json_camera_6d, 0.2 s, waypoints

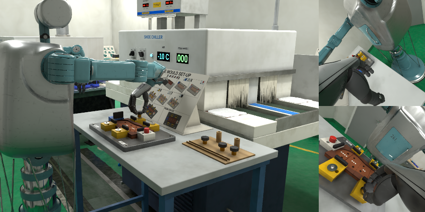R -97 25 1470, 0 97 23, -88 11 -47, 26, tips 15 26 124, 24 67 125, 7 67 125. L -434 -90 1657, -1 97 22, -40 -21 89, 64, tips 15 -7 124, 21 -87 126, 4 -86 125. Base. Camera 442, 1 -97 -23
{"right": {"position": [-0.097, 0.025, 1.470], "rotation": [0.479, 0.199, -0.855, -0.878, 0.105, -0.467], "gripper": 0.026, "thumb": [0.015, 0.026, 0.124], "index": [0.024, 0.067, 0.125], "middle": [0.007, 0.067, 0.125]}, "left": {"position": [-0.434, -0.090, 1.657], "rotation": [-0.917, 0.082, -0.390, -0.399, -0.207, 0.893], "gripper": 0.064, "thumb": [0.015, -0.007, 0.124], "index": [0.021, -0.087, 0.126], "middle": [0.004, -0.086, 0.125]}, "base": [0.000, 0.000, 0.000]}

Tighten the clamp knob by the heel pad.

{"right": {"position": [-0.096, 0.025, 1.469], "rotation": [-0.024, 0.223, -0.974, -1.000, -0.009, 0.023], "gripper": 0.010, "thumb": [0.016, 0.038, 0.121], "index": [0.023, 0.060, 0.123], "middle": [0.006, 0.062, 0.123]}, "left": {"position": [-0.433, -0.090, 1.656], "rotation": [-0.917, 0.082, -0.390, -0.399, -0.208, 0.893], "gripper": 0.065, "thumb": [0.015, -0.007, 0.124], "index": [0.021, -0.087, 0.126], "middle": [0.004, -0.086, 0.125]}, "base": [0.000, 0.000, 0.000]}
